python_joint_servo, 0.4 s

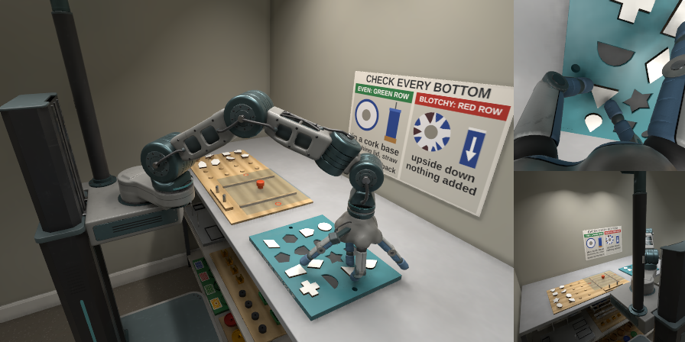R joints 63 -19 53 68 0 60 -104, 491 -494 35, 0 0 -100, 50 86 0, 31, tips 0 -25 157, 121 0 141, 0 24 157, -122 0 140. Torso joints 588. Base. Camera 25 -924 558, 39 83 -40, 90 -43 -1
arm.servo_j([1.106, -0.338, 0.921, 1.178, 0.007, 1.042, -1.818])
arm.gripper.move(0.031)
arm.move_thumb(0.000, -0.025, 0.157)
arm.move_index(0.121, 0.000, 0.141)
arm.move_middle(0.000, 0.024, 0.157)
arm.move_ring(-0.122, 0.000, 0.140)
torso.move(0.588)
base.move(0.000, 0.000, 0.000)

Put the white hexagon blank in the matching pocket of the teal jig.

arm.servo_j([1.117, -0.424, 0.691, 1.442, -0.022, 1.010, -1.719])
arm.gripper.move(0.036)
arm.move_thumb(0.000, -0.027, 0.157)
arm.move_index(0.123, 0.000, 0.139)
arm.move_middle(0.000, 0.028, 0.158)
arm.move_ring(-0.123, 0.000, 0.139)
